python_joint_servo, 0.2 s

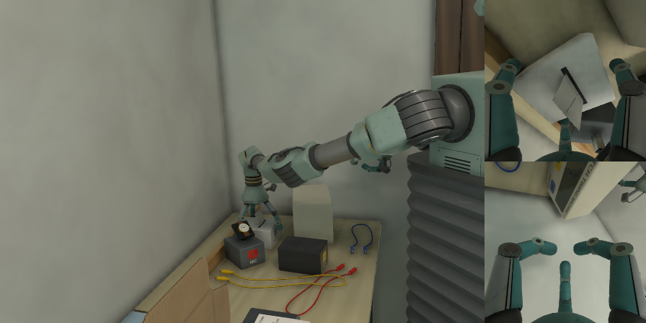R joints 35 2 -46 124 42 -121 48, 527 41 253, 77 28 -57, 34 58 74, 29, tips 0 -22 133, 20 11 133, -19 11 133. L joints 61 29 -46 40 86 -106 85, 620 392 64, 0 0 -100, -65 -76 0, 142, tips 0 81 147, 70 -40 147, -70 -40 146. Torso joints 432. Base. Camera -652 858 625, 92 -31 -24, -34 -94 -8
right.servo_j([0.619, 0.041, -0.797, 2.159, 0.735, -2.110, 0.841])
right.gripper.move(0.029)
right.move_thumb(0.000, -0.022, 0.133)
right.move_index(0.020, 0.011, 0.133)
right.move_middle(-0.019, 0.011, 0.133)
left.servo_j([1.061, 0.509, -0.797, 0.702, 1.499, -1.848, 1.481])
left.gripper.move(0.142)
left.move_thumb(0.000, 0.081, 0.147)
left.move_index(0.070, -0.040, 0.147)
left.move_middle(-0.070, -0.040, 0.146)
torso.move(0.432)
base.move(0.000, 0.000, 0.000)

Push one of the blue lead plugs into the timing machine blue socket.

right.move_index(0.020, 0.011, 0.132)
left.servo_j([1.059, 0.505, -0.797, 0.691, 1.489, -1.832, 1.467])
left.move_middle(-0.070, -0.041, 0.146)
